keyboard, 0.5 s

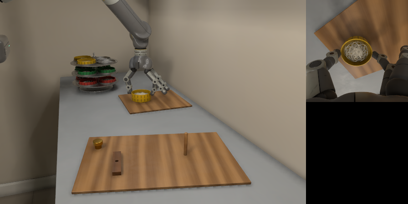R -59 377 1248, 0 100 0, 97 0 -25, 91, tips 0 -60 176, 30 122 159, 0 55 178, -30 122 159. Base. Camera 434, 0 33 94, 100 1 0

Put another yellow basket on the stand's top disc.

> a4 r32 w9 x15 thumb 0 2 0 index 0 -8 6 middle 0 -1 0 ring 0 -9 6
